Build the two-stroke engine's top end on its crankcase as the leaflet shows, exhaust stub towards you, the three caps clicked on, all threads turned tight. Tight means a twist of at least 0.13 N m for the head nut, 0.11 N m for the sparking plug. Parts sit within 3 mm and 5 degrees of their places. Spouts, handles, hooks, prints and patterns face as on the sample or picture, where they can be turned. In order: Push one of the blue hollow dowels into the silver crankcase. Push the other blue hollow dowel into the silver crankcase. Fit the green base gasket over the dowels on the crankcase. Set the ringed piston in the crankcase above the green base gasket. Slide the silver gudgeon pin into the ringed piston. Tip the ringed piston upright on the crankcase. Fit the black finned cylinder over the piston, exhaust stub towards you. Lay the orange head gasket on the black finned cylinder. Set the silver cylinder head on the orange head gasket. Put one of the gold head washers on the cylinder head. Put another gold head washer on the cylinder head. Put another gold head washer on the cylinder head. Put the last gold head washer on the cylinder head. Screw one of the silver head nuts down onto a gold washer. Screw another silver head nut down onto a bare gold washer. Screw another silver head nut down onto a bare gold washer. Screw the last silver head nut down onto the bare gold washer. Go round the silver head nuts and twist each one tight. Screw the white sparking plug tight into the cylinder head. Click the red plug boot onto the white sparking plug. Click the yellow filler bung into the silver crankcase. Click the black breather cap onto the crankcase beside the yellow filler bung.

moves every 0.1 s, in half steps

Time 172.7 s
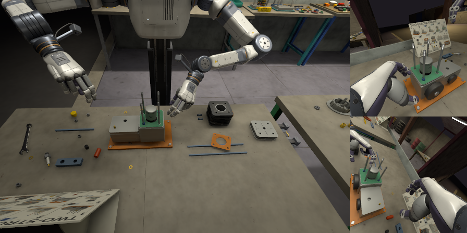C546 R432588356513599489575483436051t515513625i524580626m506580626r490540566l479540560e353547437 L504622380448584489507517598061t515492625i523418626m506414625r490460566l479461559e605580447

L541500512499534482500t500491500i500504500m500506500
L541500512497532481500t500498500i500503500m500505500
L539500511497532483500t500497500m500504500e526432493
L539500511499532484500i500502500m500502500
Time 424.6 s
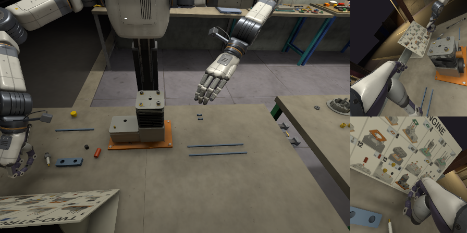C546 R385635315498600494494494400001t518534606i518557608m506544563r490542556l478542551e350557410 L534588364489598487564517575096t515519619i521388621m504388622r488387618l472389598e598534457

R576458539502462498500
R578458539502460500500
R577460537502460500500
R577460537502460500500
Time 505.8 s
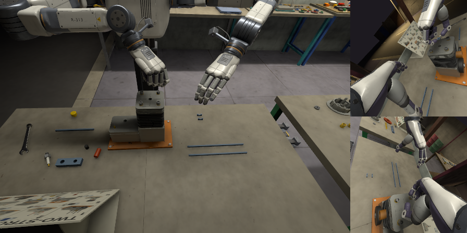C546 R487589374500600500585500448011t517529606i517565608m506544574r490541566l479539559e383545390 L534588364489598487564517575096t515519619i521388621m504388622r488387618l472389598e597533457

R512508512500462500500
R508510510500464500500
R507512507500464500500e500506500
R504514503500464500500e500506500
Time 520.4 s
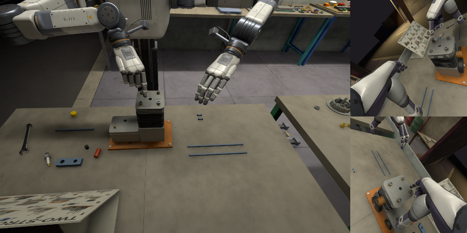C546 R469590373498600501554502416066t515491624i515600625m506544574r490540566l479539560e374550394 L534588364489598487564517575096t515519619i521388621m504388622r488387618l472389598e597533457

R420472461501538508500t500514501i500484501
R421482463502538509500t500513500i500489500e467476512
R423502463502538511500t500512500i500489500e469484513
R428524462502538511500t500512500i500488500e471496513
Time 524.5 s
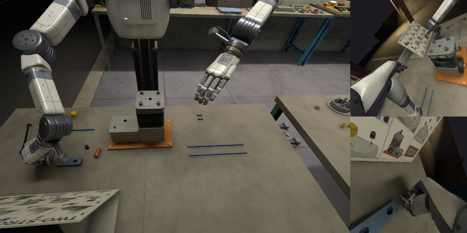C546 R381652331480594528418500442002t515534624i516559626m506544574r490541566l479539560e376572399 L534588364489598487564517575096t515519619i521388621m504388622r488387618l472389598e597533457

Rt500504500i500495500
Rt500499500
Rt500503499i500496499m500500499
Rt501508497i502493497m500500497r500500498l500500498
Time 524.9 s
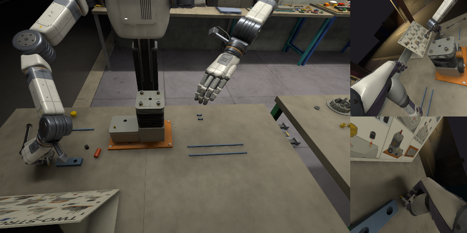C546 R381652331480594528418500442000t515535624i516556626m506544574r490541566l479539560e376572399 L534588364489598487564517575096t515519619i521388621m504388622r488387618l472389598e597533457

Rt501513496i502490496r500500497l500500497
Rm500500497r500500497
Rm500500497r500500497l501500497
Rm500500497r500500497
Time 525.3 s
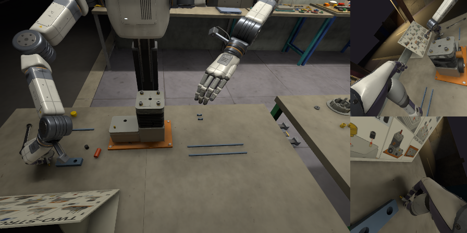C546 R381652331480594528418500442000t515536624i517556625m506544570r490540562l479539556e376572399 L534588364489598487564517575096t515519619i521388621m504388622r488387618l472389598e597533457

Rm500500497r500500497l501501498
Rm500500497r500500497l500500498
R500498500
R500482500t502511497m500500497r500501497l500500498
R500462500498500498500
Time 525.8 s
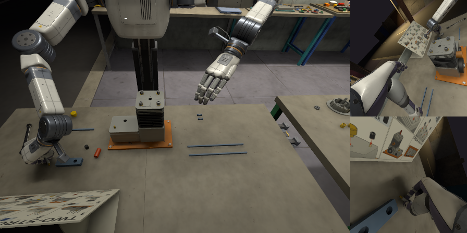C546 R381650331480594528418500442000t515537624i517556625m506544566r490540558l479539553e375571399 L534588364489598487564517575096t515519619i521388621m504388622r488387618l472389598e597533457

R502436502494496491500m500500497l500501499
R509418506489490482500e425454519
R532420516487488473500i501490496m500501498r499501499l500501499e424458527
R560434527483486470500e438472527
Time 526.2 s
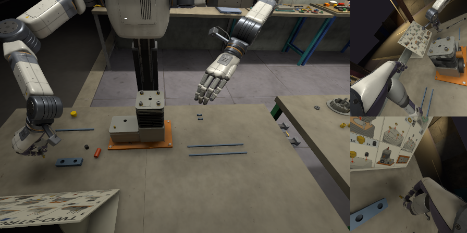C546 R385636332490597520422505438000t515537624i516556625m506544563r490541557l478540552e362563403 L534588364489598487564517575096t515519619i521388621m504388622r488387618l472389598e597533457

R579444535483484468500e448482529
R583446534483484468500r500501499l500501499e458490527
R583450536483486468500e465492524
R583450536483486468500e472494521
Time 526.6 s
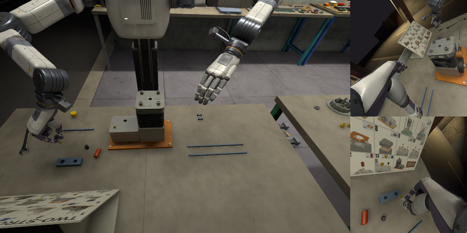C546 R402624339511599507431513428000t515537624i516556625m506545563r490543556l478541551e353561409 L534588364489598487564517575096t515519619i521388621m504388622r488387618l472389598e598533457

R583450536483484468500e476494518
R583450536483484468500
R583452536482486468500
R583452534482486468500
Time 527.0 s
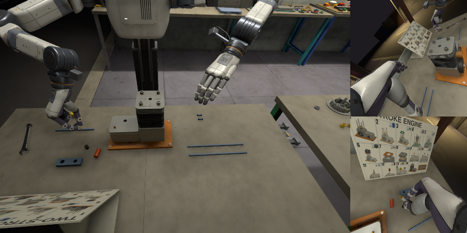C546 R418615345530596498442517420000t515537624i516556625m506545563r490543555l478542550e348560412 L534588364489598487564517575096t515519619i521388621m504388622r488387618l472389598e597533457

R583452534483484468500
R581452533483484468500e497504506
R581452533483484468500e502506502
R583452534483486468500e502510500
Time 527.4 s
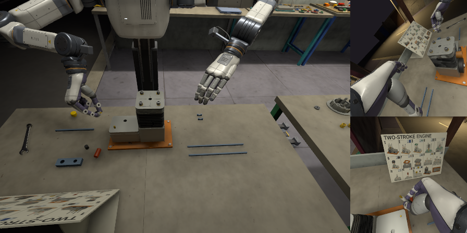C546 R437604352551586491455517412000t515537624i516556625m506545563r490543555l478542550e348562413 L534588364489598487564517575096t515519619i521388621m504388622r488387618l472389598e597533457

R585452534482486468500
R583452534482484468500
R583452534482484468500
R583452534483484468500
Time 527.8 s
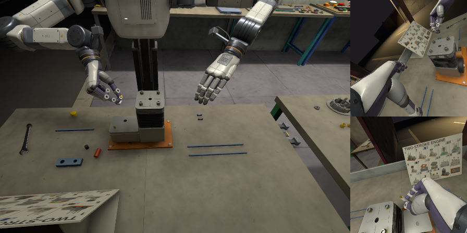C546 R455593359570570487469514406000t515537624i516556625m506545563r490543555l478542550e351567412 L534588364489598487564517575096t515519619i521388621m504388622r488387618l472389598e597533457

R584452532483486468500e530530489
R582456531482486468500e532532490
R578470529482484468500
R563490524483484470500t503511497
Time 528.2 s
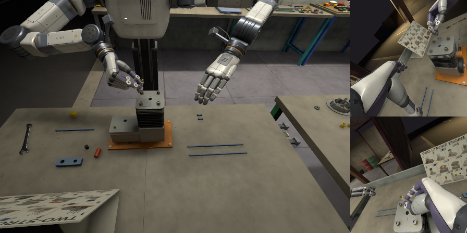C546 R475582367587548489484506402000t515537624i516556625m506545563r490543555l478542550e358574411 L534588364489598487564517575096t515519619i521388621m504388622r488387618l472389598e597533457

R536528513486488475500
R511558504490492480500
R500548502494496489500
R496520501
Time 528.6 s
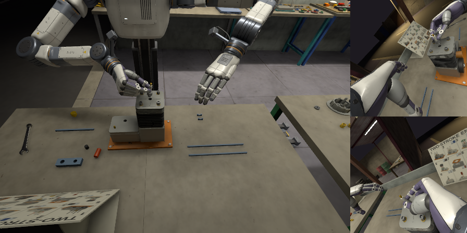C546 R481589368593535492491501400000t515537624i516556625m506545563r490543555l478542550e359586418 L534588364489598487564517575096t515519619i521388621m504388622r488387618l472389598e597533457

hold
hold
R500506500498500489500e499514516
R498512500496500479500
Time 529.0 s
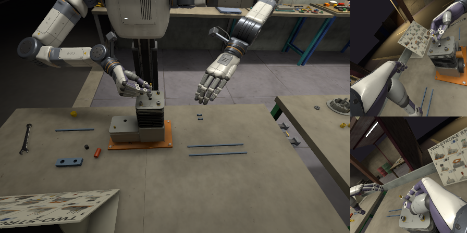C546 R480590368594532491491500400000t515537624i516556625m506545563r490543555l478542550e359587419 L534588364489598487564517575096t515519619i521388621m504388622r488387618l472389598e597533457

R496516501496500477500
R496514501495500481500
R498512500498500489500
R500512500
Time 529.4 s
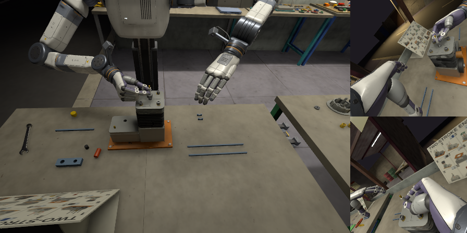C546 R480593369598519491491498400000t515537624i516556625m506545563r490543555l478542550e359595427 L534588364489598487564517575096t515519619i521388621m504388622r488387618l472389598e597533457

R500512500
R500510500
hold
hold
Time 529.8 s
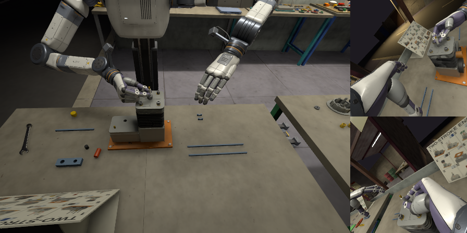C546 R480594369598519491491498400000t515536624i516556625m506545563r490543555l478542550e360596428 L534588364489598487564517575096t515519619i521388621m504388622r488387618l472389598e597533457

hold
Rt501506498i501495498
Rt500501500i500501500
Rt500498500i500502500
Rt500496500i499504500
Rt500489500i499510500m500500502r500499502l500499501
Rm500497504r500498507l501498505
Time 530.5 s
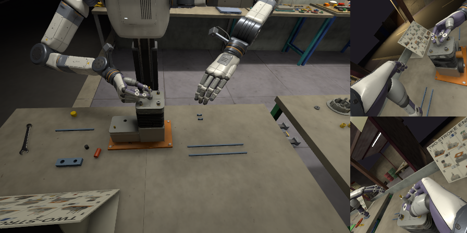C546 R480594369598519491491498400011t515529625i515564625m506545564r490542556l478541551e360596428 L534588364489598487564517575096t515519619i521388621m504388622r488387618l472389598e597533457

Rt500494500m500500505l501499504
Rm500498505r500499506l501498504
Rm500500507r500500506l500499504
Rr500500507l500500504
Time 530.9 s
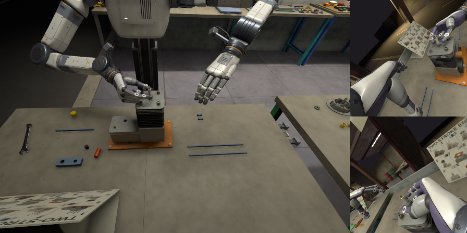C546 R480594369598519491491498400015t515525625i515568625m507543571r490539564l478539557e360596428 L534588364489598487564517575096t515519619i521388621m504388622r488387618l472389598e597533457

Rr500501507
Rm500501502r500502506
hold
hold
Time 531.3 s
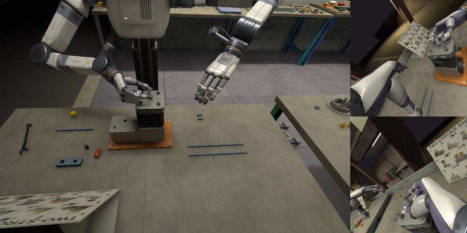C546 R480594369598519491491498400016t515525625i515568625m507544574r490540570l478539559e360596428 L534588364489598487564517575096t515519619i521388621m504388622r488387618l472389598e597533457

R501506494495488505500r500502501
R501504492490476512500
R500502490485470516500
R500500490485468516500
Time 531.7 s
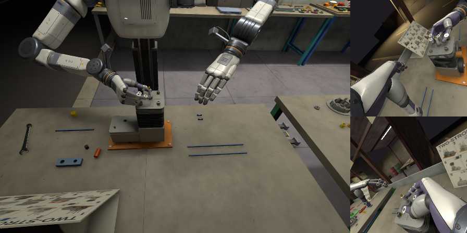C546 R480595368596527505508490401016t515525625i515568625m507544574r490542571l478539559e356588422 L534588364489598487564517575096t515519619i521388621m504388622r488387618l472389598e597533457

R501496492485468516500r501500499
R503494494485468516500r501499498
R505494495485468516500r500499498
R507496495485468516500r500500498
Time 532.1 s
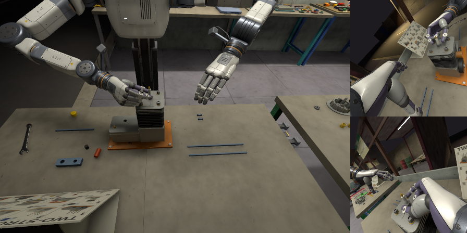C546 R480594368589539522531481407016t515525625i515568625m507544574r490541569l478539559e354571411 L533588364489598487564517575096t515519619i521388621m504388622r488387618l472389598e597533457

R507498495487470516500r500500497
R505498495487470516500r500499497
R503496494485470516500
R503496494485470517500r499499500
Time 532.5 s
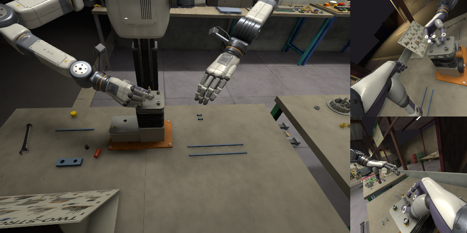C546 R481594367580550534550477417016t515525625i515568625m507544574r490540565l478539559e359553402 L534588364489598487564517575096t515519619i521388621m504388622r488387618l472389598e597533457

R505496495485470517500
R505496495485470516500e535446474
R505496495485468516500
R505496495485468517500
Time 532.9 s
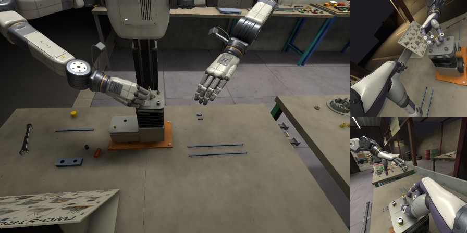C546 R481594367562564545573476436016t515525625i515568625m507544574r490540566l478539559e366541396 L534588364489598487564517575096t515519619i521388621m504388622r488387618l472389598e597533457

R507496495485470517500
R507498497485470516500
R504496499485470516500
R504496499485470516500
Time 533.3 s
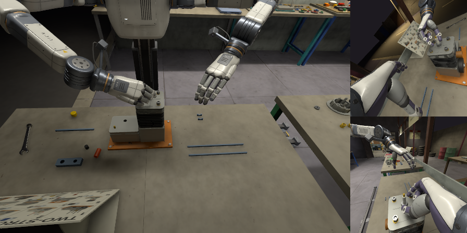C546 R481594366543576549587479456016t515525625i515568625m507544574r490540566l478539559e375532393 L534588364489598487564517575096t515519619i521388621m504388622r488387618l472389598e597533457

R507496497485470516500
R507498497485470516500
R507498497485470516500
R506498499485470516500
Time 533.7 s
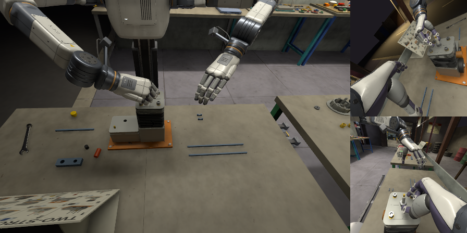C546 R482594366525584548596485476016t515525625i515568625m507544574r490540566l478539559e386527390 L534588364489598487564517575096t515519619i521388621m504388622r488387618l472389598e597533457

R506498499485470516500
R506498501487470516500
R506498499485470516500
R507502497485472516500e542498496
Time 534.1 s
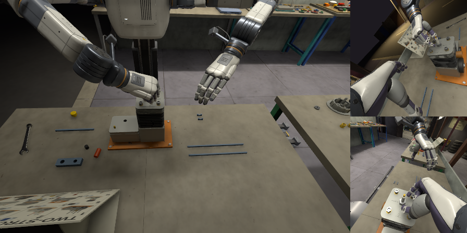C546 R482593365505591542600495498016t515525625i515568625m507544574r490540566l478539559e396523389 L534588364489598487564517575096t515519619i521388621m504388622r488387618l472389598e597533457

R505516493490480510500
R506528489497490506500
R515522497
R526510513
